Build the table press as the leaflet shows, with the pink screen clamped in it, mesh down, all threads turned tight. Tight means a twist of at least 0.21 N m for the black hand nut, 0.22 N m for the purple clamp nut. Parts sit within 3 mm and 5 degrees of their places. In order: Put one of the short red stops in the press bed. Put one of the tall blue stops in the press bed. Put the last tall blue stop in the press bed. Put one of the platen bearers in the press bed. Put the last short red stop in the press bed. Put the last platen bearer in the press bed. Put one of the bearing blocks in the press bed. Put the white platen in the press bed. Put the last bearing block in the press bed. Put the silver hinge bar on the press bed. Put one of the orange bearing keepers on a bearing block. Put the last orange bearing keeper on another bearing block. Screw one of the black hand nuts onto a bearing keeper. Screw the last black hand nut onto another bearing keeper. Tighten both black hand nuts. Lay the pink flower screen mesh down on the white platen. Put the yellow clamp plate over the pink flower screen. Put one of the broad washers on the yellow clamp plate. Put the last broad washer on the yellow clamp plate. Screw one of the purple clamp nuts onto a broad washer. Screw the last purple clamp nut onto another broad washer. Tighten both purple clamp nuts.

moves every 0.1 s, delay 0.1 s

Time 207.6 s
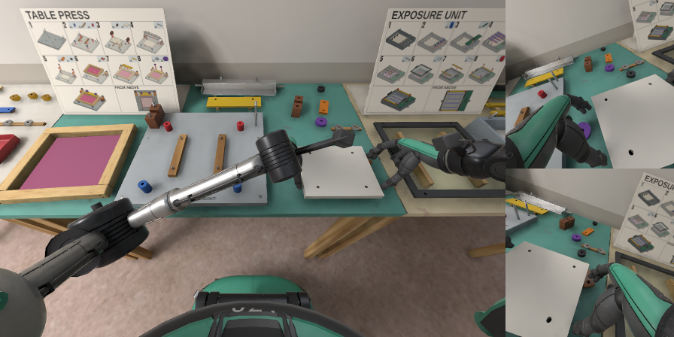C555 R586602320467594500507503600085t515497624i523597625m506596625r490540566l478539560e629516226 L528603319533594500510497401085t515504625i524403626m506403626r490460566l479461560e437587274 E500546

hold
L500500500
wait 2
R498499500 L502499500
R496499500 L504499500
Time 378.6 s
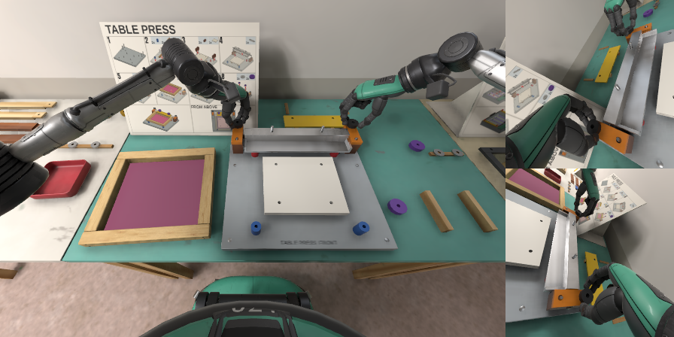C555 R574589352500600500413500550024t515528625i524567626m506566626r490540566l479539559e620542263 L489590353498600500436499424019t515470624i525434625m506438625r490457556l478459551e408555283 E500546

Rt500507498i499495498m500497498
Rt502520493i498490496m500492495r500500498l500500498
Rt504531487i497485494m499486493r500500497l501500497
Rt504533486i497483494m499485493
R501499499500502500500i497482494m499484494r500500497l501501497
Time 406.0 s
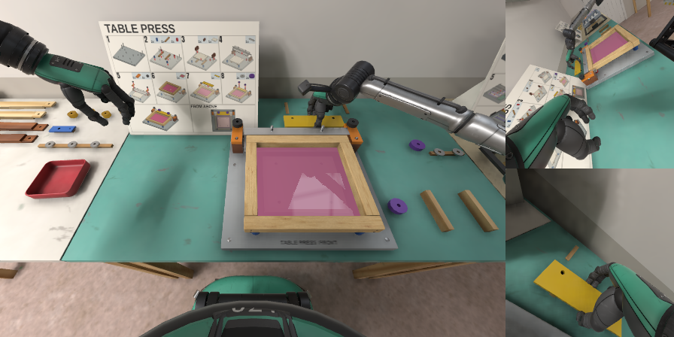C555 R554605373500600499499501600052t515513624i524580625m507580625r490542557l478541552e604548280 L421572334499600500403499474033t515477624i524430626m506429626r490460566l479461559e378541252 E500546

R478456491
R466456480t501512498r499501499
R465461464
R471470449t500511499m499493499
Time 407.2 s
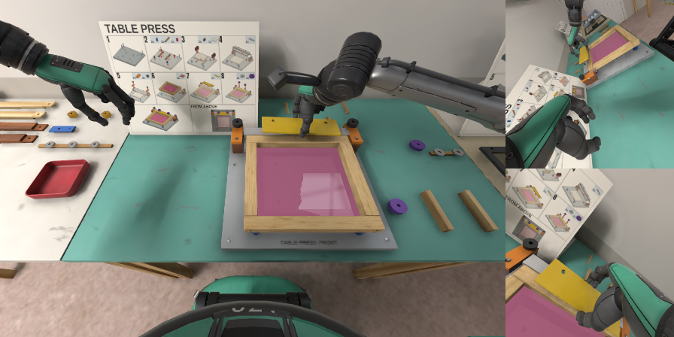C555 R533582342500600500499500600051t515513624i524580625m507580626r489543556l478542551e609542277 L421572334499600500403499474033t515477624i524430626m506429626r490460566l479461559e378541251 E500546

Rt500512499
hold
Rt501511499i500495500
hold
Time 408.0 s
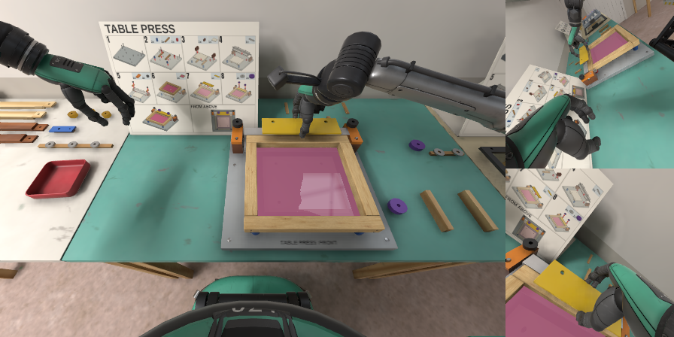C555 R533583342501600501499499600052t515513625i524580626m507580626r489543556l478542551e608542278 L421572334499600500403499474033t515477624i524430626m506429626r490460566l479461559e378541252 E500546

R499506500
R500504500
R500504500
Rt501512499i500495500m499494499
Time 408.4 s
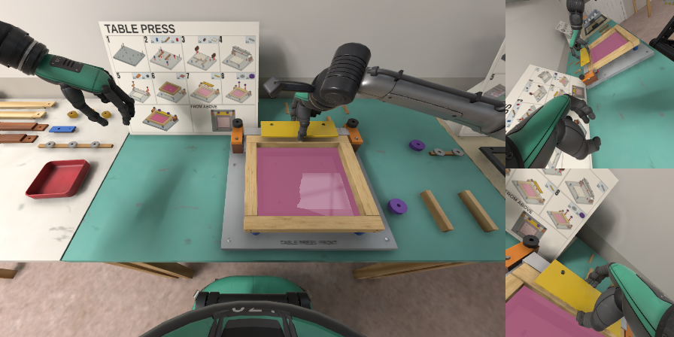C555 R532586343502600501499499600052t515513625i523580625m507580626r489543556l478542551e608543278 L421572334499600500403499474033t515477624i524430626m506429626r490460566l479461559e378541252 E500546

hold
hold
hold
hold
R500506499
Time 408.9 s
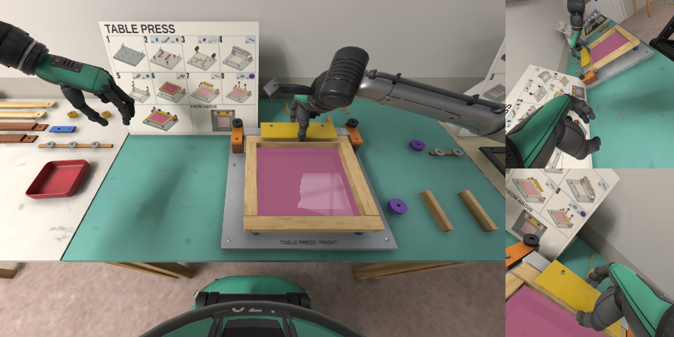C555 R532587343502600501499499600052t515513625i524580626m506580626r489543556l478542551e608543278 L421572334499600500403499474033t515477624i524430626m506429626r490460566l479461559e378541252 E500546

R500512499
R500510499
hold
Rt501510499
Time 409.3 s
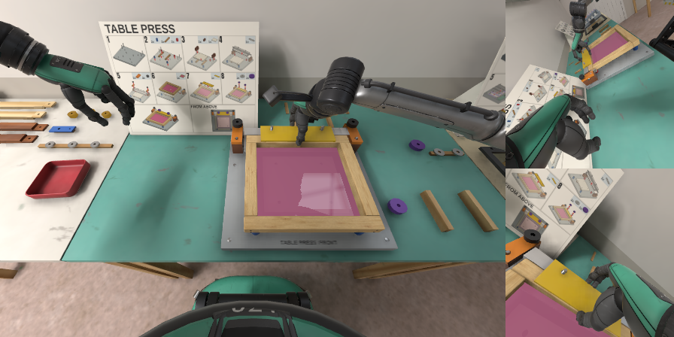C555 R532590343502600501499499600052t515513625i524580626m506580626r489543556l478542551e608545278 L421572334499600500403499474033t515477624i524430626m506429626r490460566l479461559e378541252 E500546

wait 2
Lt500504501i499495501m500504497
Lt499514502i497483502m499517486
Lt500525501i496473500m499527467
Lt500528498i495471497m500522458
Lt501523497i494481496m501511468
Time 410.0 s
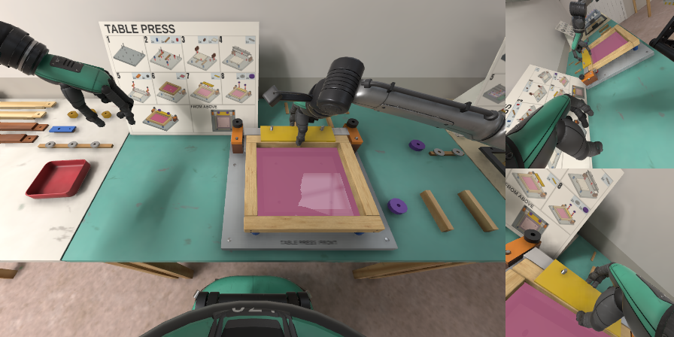C555 R532590343502600501499499600052t515513624i524580626m506580626r489543556l478542551e608545278 L421572334499600500403499474049t515495626i521408627m505452602r490460566l479461559e378541252 E500546

Lm501500483
Lm501500492
Lt500501500
Lm500500497
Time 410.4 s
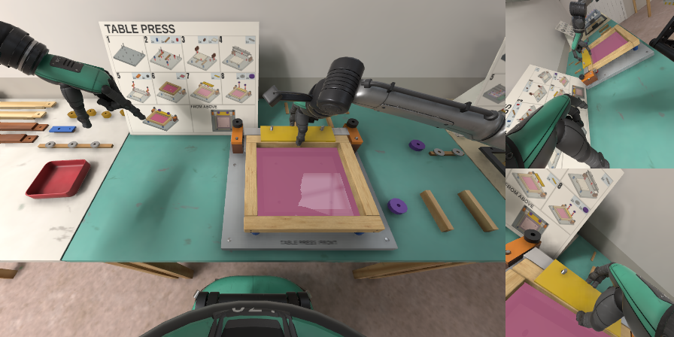C555 R532590343502600501499499600052t515513624i524580626m506580626r489543556l478542551e608545278 L421572334499600500403499474072t515513623i516395624m506456576r490460566l479461559e378541252 E500546

Rt500512498 Lm500500499
Rt500511499 Lt500499501i500502501
Rt500505500i500497500m500497500 Lt500493502i500512502
Rt500499500i500501500m500500501 Lt500488501i500518498
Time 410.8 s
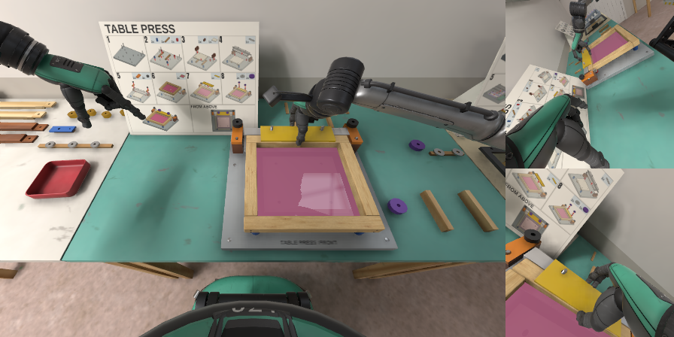C555 R532590343502600501499499600052t515513624i524580626m506580626r489543556l478542551e608545278 L421572334499600500403499474069t515511623i515398625m506457574r490460566l479461559e378541252 E500546

Rt500499500m500501500 Lt500487501
Rt500498500i500502500m500502500 Lt500490500i500510490
Rt500498500i500502500m500502499 Li500510484
R500500500t500497500i500503500m500503500 Lt500498498i501511487
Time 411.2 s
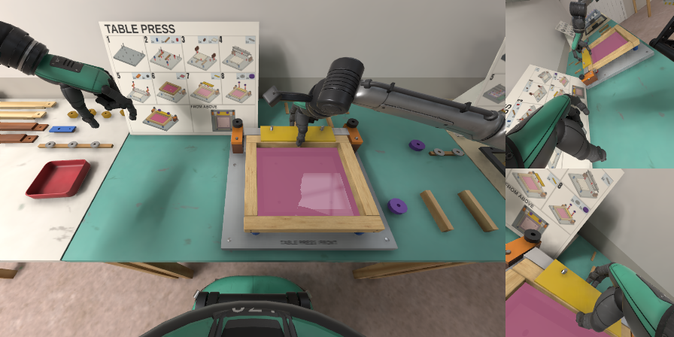C555 R532590342502600501499499600056t515511624i524582626m506582626r489543556l478542551e608545278 L421572334499600500403499474044t515497625i516418615m506457574r490460566l479461559e378541252 E500546

Rt500497500i500504500m500504500r500499504l500500502 Lt500495493i500503492
Rm500503500l501498505 Lt500490486i500503498
Rr501497504l500499503 Lt500489483
Rr500499505l501498505 Lt500490487
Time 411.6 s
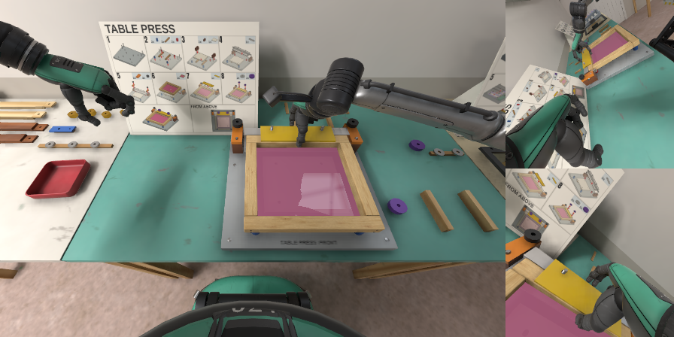C555 R532590343502600501499499600062t515508624i524586626m506586626r490541560l478540555e608545278 L421572334499600500403499474031t516487612i516424607m506457574r490460566l479461559e378541252 E500546

Rr500499505 Lt500499502i501504500
Rr500500504l501499504 Lt500493502i501509497m500500497r500500498l500500498
Lt500498498i500501500m499500500r499500500l500500501
Rr500500501 Lt501492493i501504499m500500498r500500499l500500499
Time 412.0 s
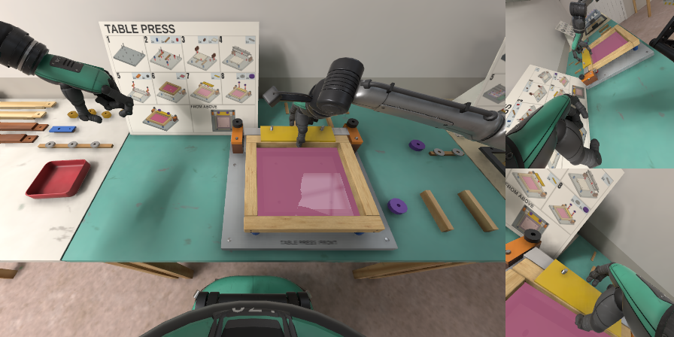C555 R532590343502600501499499600063t515508624i524586626m506586626r490540565l479539559e608545278 L421572334499600500403499474021t516480610i517431606m506457573r490460565l479461559e378541252 E500546

Rr500500501 Lt501490493i501506498m500500497r500500497l500500498
Lt500502499i499496501m500500501r500500501l500500501
Lt500505501l500500501
Lm500500503r500500502
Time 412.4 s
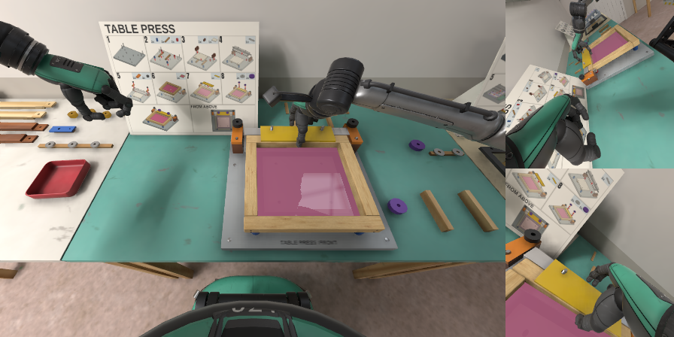C555 R532590343502600501499499600063t515508624i524586626m506586626r490540566l479539559e608545278 L421572334499600500403499474020t516478606i517428607m506457573r490460565l478461559e378541252 E500546

Lr500500501
hold
R503490499500498500500 L510500502500497500500
R507475499500495500500 L525500507500493500500
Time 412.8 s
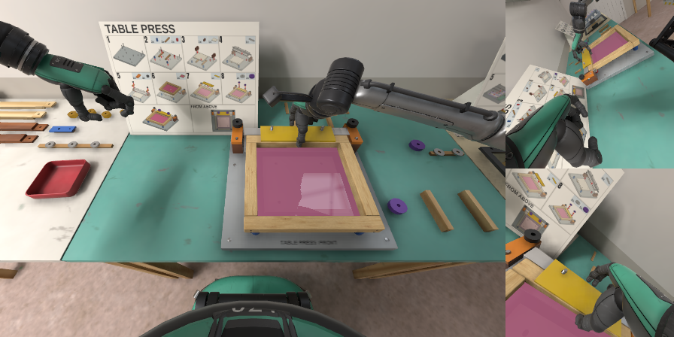C555 R533589342502600501498499600063t515508624i524586626m506586626r490540566l479539559e609544278 L422572334499600500404499473024t516480606i516426608m506457574r490460566l478461559e379541252 E500546

R519470497500488500500e518484483 L543501512500490500500
R533478494500478500500e530483466 L555501515500487500500
R543486493499472501500 L562501516500485499500
R545490492499470501500 L564501517501484499500
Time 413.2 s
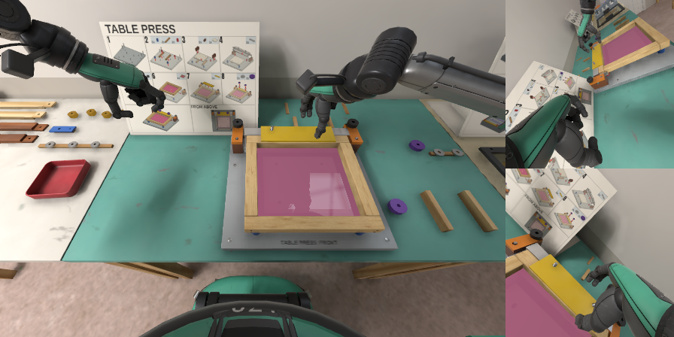C555 R544580341502600501471500596063t515508624i524586626m506586626r490540566l479539559e619538266 L443573340499600499410499456024t516480606i516426608m506457574r490460566l478461559e383545261 E500546

R545491493499469501500 L563502517501484500500
R544491493499469501500 L562501517501484500500
R545491494499470501500 L563501517501484499500e530504535
R545492493500470501500 L563501518501484499500e535502535
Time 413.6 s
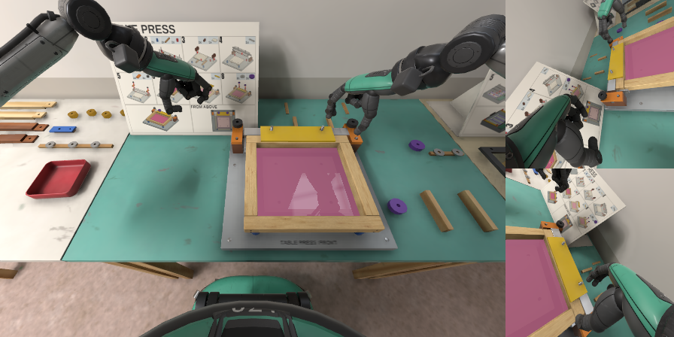C555 R563576337501600500433501574063t515508624i524586626m506586626r490540566l479539559e626535251 L469574348499600499422499437024t516480606i516426608m506457574r490460566l478461559e394548275 E500546

R545492493500469501500 L563502518501484500500e540501535
R545492493499469500500 L563501517501484500500
R541493494499472500500 L560502517501485500500
R533494495499477500500 L557502516501486499500
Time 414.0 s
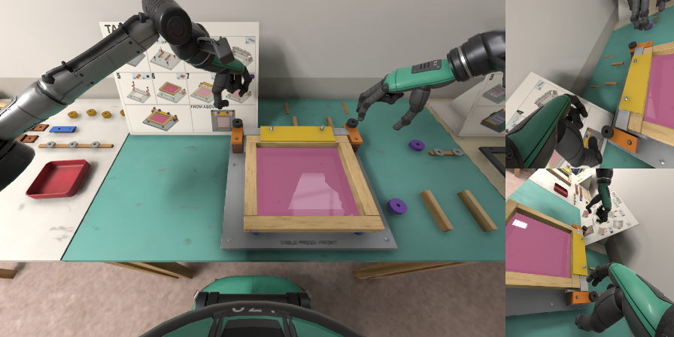C555 R581572335500600501408500540063t515508624i524586626m506586626r490540566l479539559e627535249 L494575355499600499438499421024t516480606i516426608m506457574r490460566l478461559e413548289 E500546

R522496496499484500500 L548502513501488499500
L535501510500491500500
L521500506501494500500
R499500499
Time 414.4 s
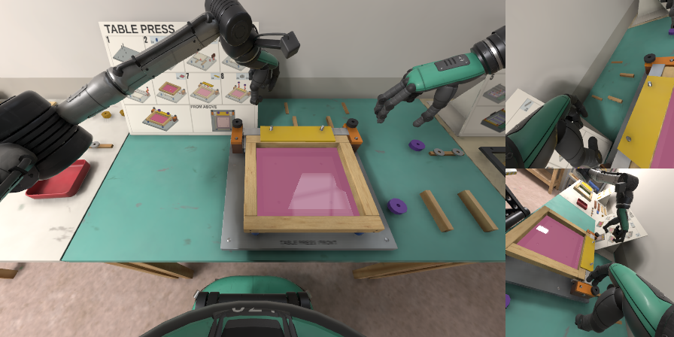C555 R586571334500600500403500526063t515508624i524586626m506586626r490540566l479539559e626535250 L510575360500600499450499414024t516480606i516426608m506457574r490460566l478461559e427547295 E500546

hold
hold
hold
B500499500
B499495500
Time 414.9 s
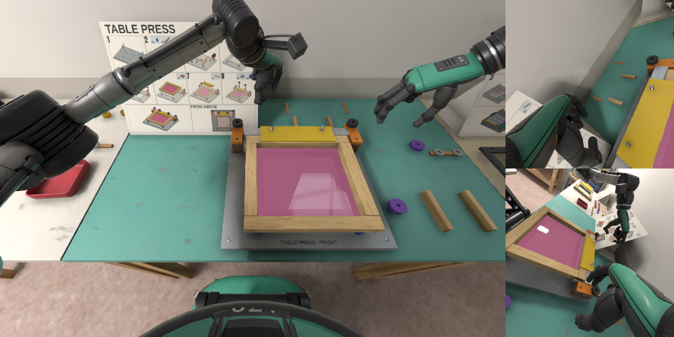C555 R586571334500600500404500526063t515508624i524586626m506586626r490540566l479539559e627535250 L511575360500600500450500413024t516480606i516426608m506457574r490460566l478461559e428547295 E500546

B498490500
L502499500 B497484500
B497479500
B496473501
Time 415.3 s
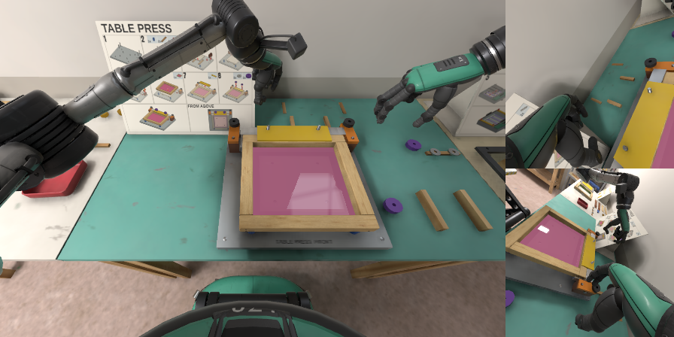C555 R586571334500600500404500526063t515508624i524586626m506586626r490540566l479539559e628535250 L511575360500600500450500413024t516480606i516426608m506457574r490460566l478461559e429547295 E500546

L501500500 B496469501
R501500500 B495464501
B494460500
B493456500
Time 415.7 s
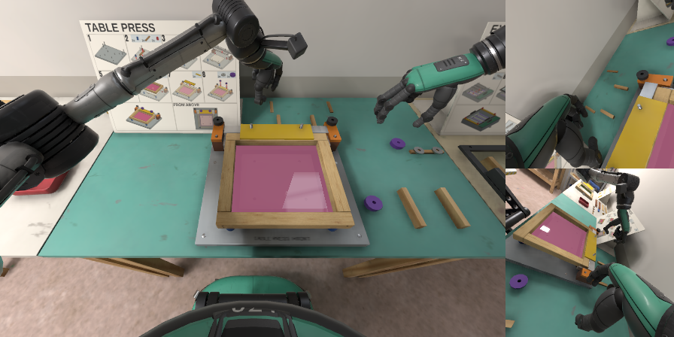C555 R587571334500600500404500526063t515508624i524586626m506586626r490540566l479539559e629535250 L511575360500600500450500413024t516480606i516426608m506457574r490460566l478461559e430547295 E500546

B493453501
B493450501
B492447501
B492445500
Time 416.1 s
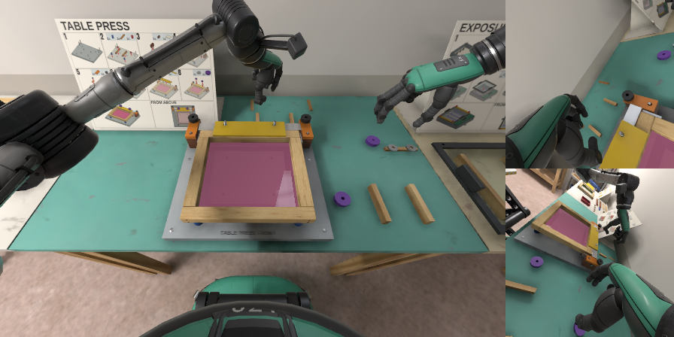C555 R586571334500600500404500526063t515508624i524586626m506586626r490540566l479539559e630535250 L511575360500600500450500413024t516480606i516426608m506457574r490460566l478461559e431547295 E500546

B492443501
B491441501
B491440501
B491441500
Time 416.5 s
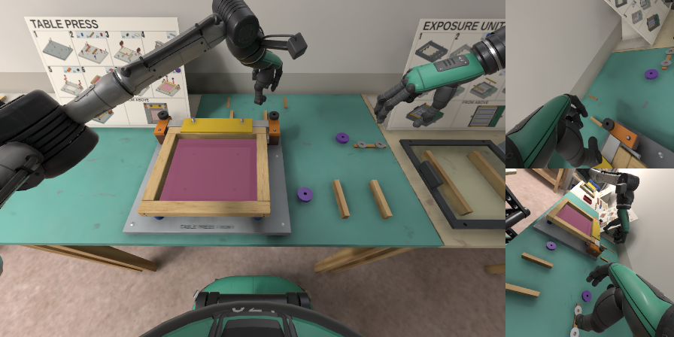C555 R586572334500600500404500526063t515508624i524586626m506586626r490540566l479539559e630535250 L511575360500600500450500413024t516480606i516426608m506457574r490460566l478461559e431547295 E500546

B492442501
B491442501
B492443501
B492445500
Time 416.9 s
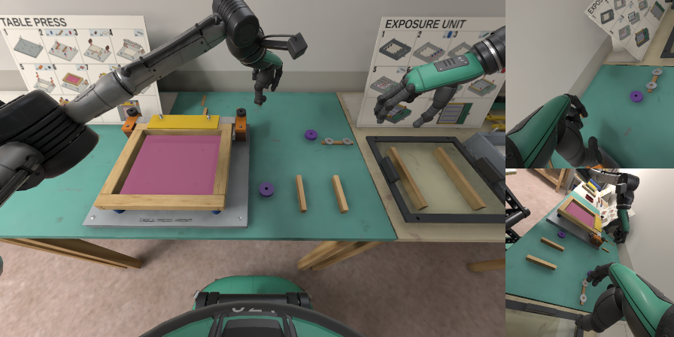C555 R586572334500600500404500526063t515508624i524586626m506586626r490540566l479539559e630535250 L511575360500600500450500413024t516480606i516426608m506457574r490460566l478461559e431547295 E500546

B492447501
B492450501
B493453501
B494457500
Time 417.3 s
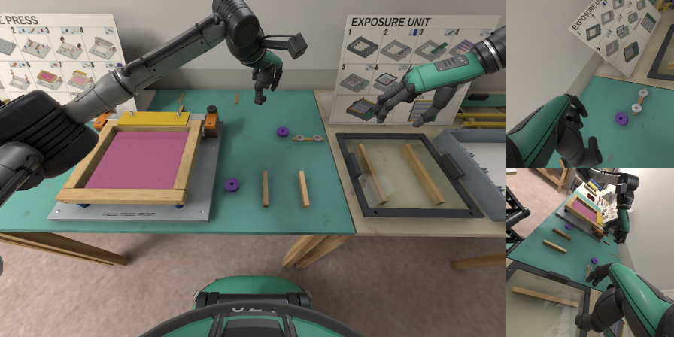C555 R586572334500600500404500526063t515508624i524586626m506586626r490540566l479539559e629535250 L510575360500600500450500413024t516480606i516426608m506457574r490460566l478461559e430547295 E500546

B494461500
B495465500
B496469501
B497474501
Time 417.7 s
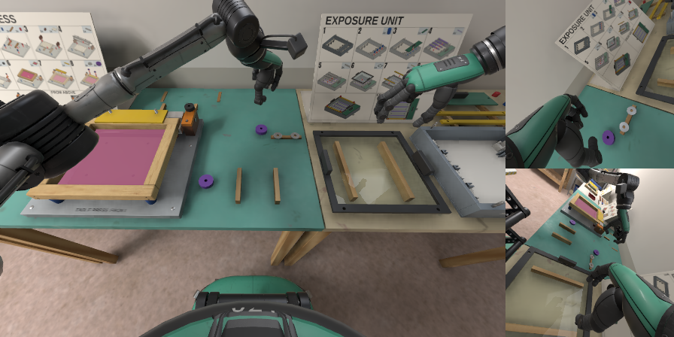C555 R586572334500600500404500526063t515508624i524586626m506586626r490540566l479539559e628535250 L510575360500600500450500413024t516480606i516426608m506457574r490460566l478461559e429547295 E500546

B497480500
B497485500
B498491500
B499496500
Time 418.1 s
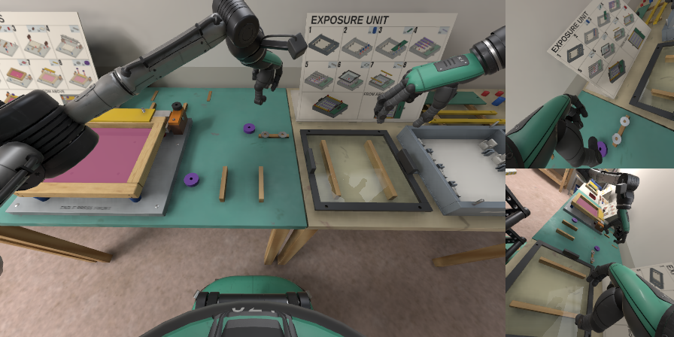C555 R586572334500600500404500526063t515508624i524586626m506586626r490540566l479539559e626535250 L510575360500600500450500413024t516480606i516426608m506457574r490460566l478461559e428547295 E500546

hold
hold
hold
hold
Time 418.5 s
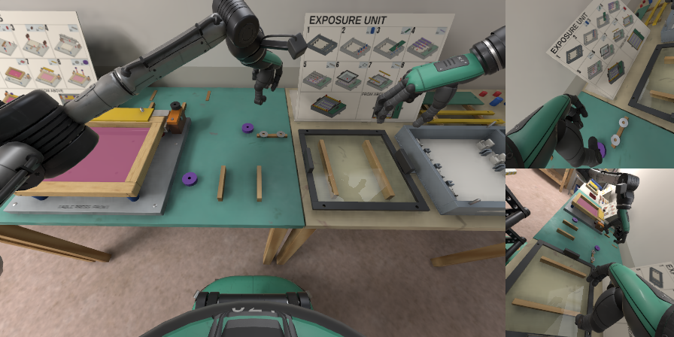C555 R586571334500600500404500526063t515508624i524586626m506586626r490540566l479539559e627535250 L511575360500600500450500413024t516480606i516426608m506457574r490460566l478461559e428547295 E500546

L500516499
L498534499
L497548499
L497550500500501500500
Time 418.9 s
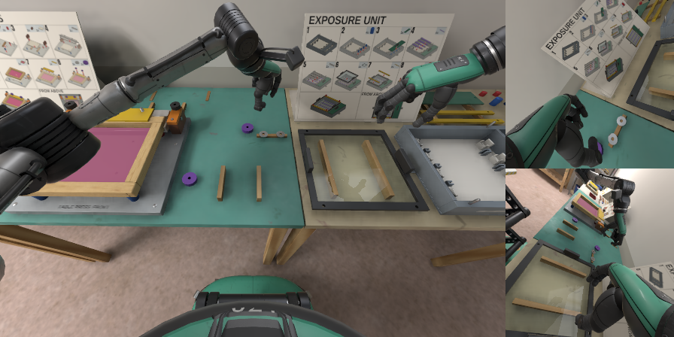C555 R586572334500600500404500526063t515508624i524586626m506586626r490540566l479539559e627535250 L510584360500600500450500413024t516480606i516426608m506457574r490460566l478461559e427553294 E500546

L498544499
L499532499
L500517499
hold
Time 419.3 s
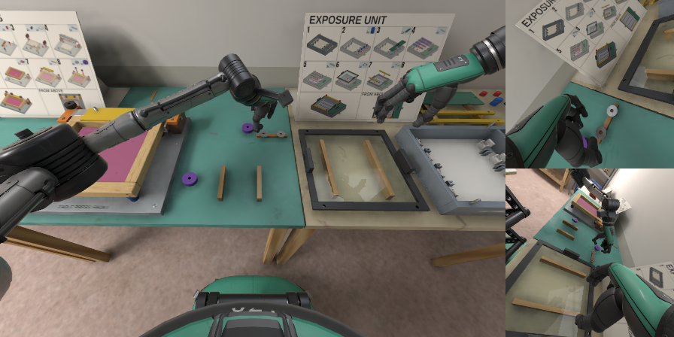C555 R586571334500600500404500526063t515508624i524586626m506586626r490540566l479539559e627535250 L509601360499600500449499414024t516480606i516426608m506457574r490460566l478461559e426559291 E500546

hold
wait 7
L501499500
hold
hold
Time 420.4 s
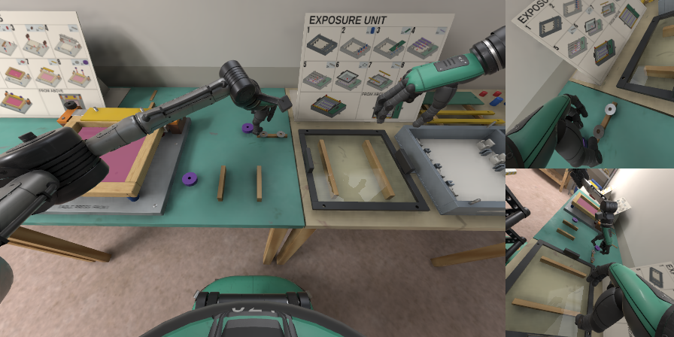C555 R586572334500600500404500526063t515508624i524586626m506586626r490540566l479539559e627535250 L510601360500600500449500414024t516480606i516426608m506457574r490460566l478461559e427559291 E500546

hold
L498510500e499501499
L497521500e499504498
L497525500
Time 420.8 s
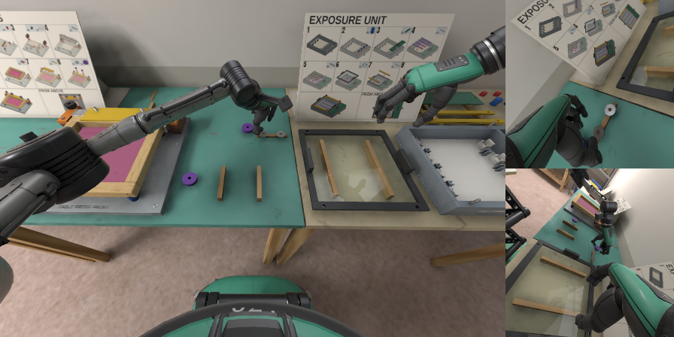C555 R586572334500600500404500526063t515508624i524586626m506586626r490540566l479539559e627535250 L509604360499600500449500414024t516480606i516426608m506457574r490460566l478461559e426560291 E500546

L499521500
L500512500500500500500
hold
hold
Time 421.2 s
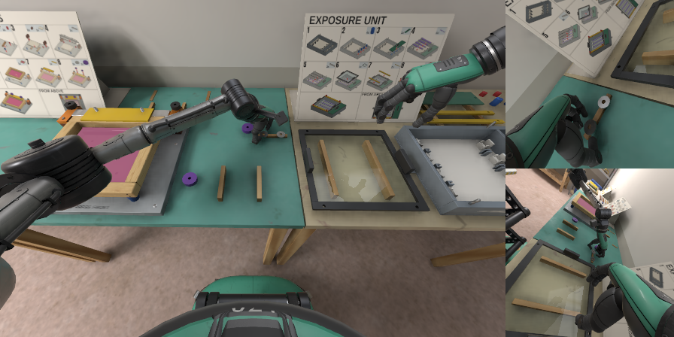C555 R586572334500600500404500526063t515508624i524586626m506586626r490540566l479539559e627535250 L509611360499600500449499414024t516480606i516426608m506457574r490460566l478461559e427562290 E500546

hold
Lt501496500i501505500
hold
Lt500496500i500505500
Li501505500
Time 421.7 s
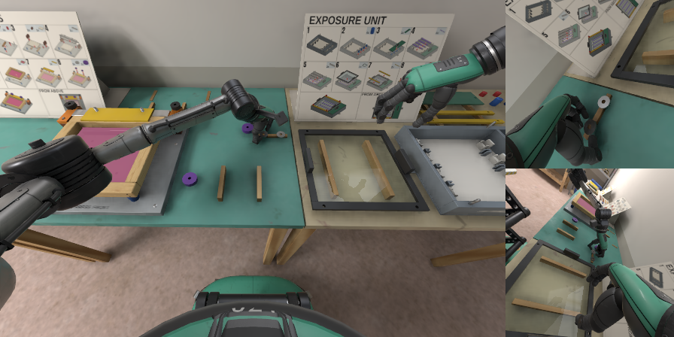C555 R586572334500600500404500526063t515508624i524586626m506586626r490540566l479539559e627535250 L509611360499600500449499414018t517477606i517430608m506457574r490460566l478461559e427562290 E500546

Lt500498500i501505500
Lt500498500i500505500
Lt500497500i500505500
Lt500497500i500505500
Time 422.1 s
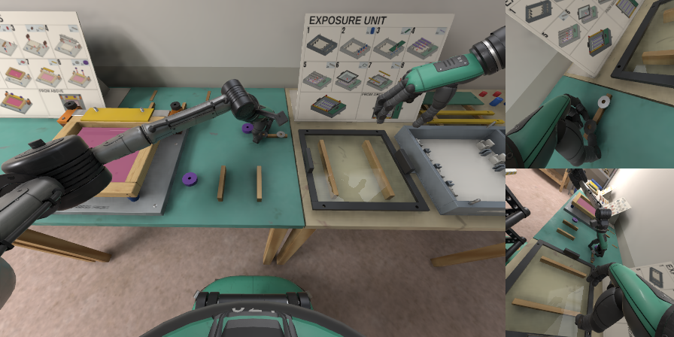C555 R586572334500600500404500526063t515508624i524586626m506586626r490540566l479539559e627535250 L509611360499600500449499414013t517474606i517435608m506457574r490460566l478461559e427562290 E500546

Lt500501500i500501500
Lt501498499i501502498m500500499r500499498l501500499
Li501503498m500500497r500500497l501500497
Lt501495498i501504498
